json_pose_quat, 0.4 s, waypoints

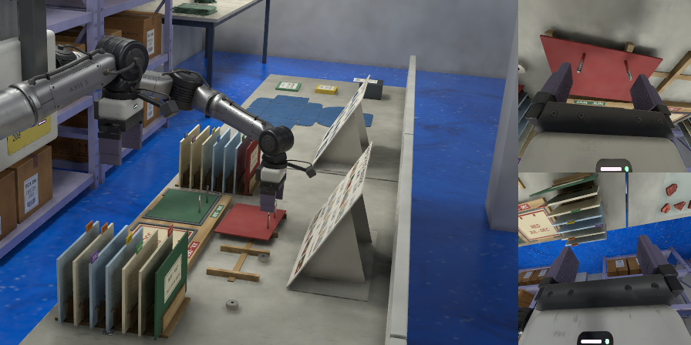R 420 -280 412, 0 0 -100, 0 -100 0, 94. L 600 383 88, -1 0 -100, -4 -100 0, 94. Base. Camera 922 -1574 862, -17 93 -33, 98 20 6
{"right": {"position": [0.420, -0.280, 0.412], "rotation": [0.000, -1.000, 0.000, 0.000], "gripper": 0.094}, "left": {"position": [0.600, 0.383, 0.088], "rotation": [0.000, 1.000, -0.020, -0.003], "gripper": 0.094}, "base": [0.000, 0.000, 0.000]}

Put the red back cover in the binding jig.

{"left": {"position": [0.599, 0.383, 0.040], "rotation": [0.000, 1.000, -0.020, -0.002]}}
